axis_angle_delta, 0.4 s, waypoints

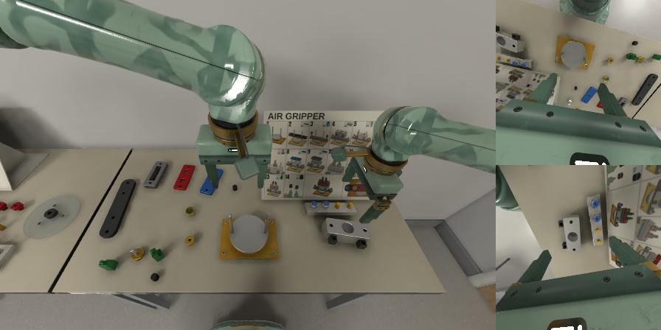R 398 -271 177, -1 0 -100, 100 1 -1, 110. L 363 19 289, 0 -1 -100, -1 100 -1, 77. Base. Head 0 48. Camera 132 0 592, 67 0 -74, 0 -100 0

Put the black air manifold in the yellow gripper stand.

right position: 0.0 0.0 0.0
left position: 2.9 12.5 -7.3; rotation: 0.56 0.10 0.83 1.2; gripper: 7.0
base: 0.0 0.0 0.0
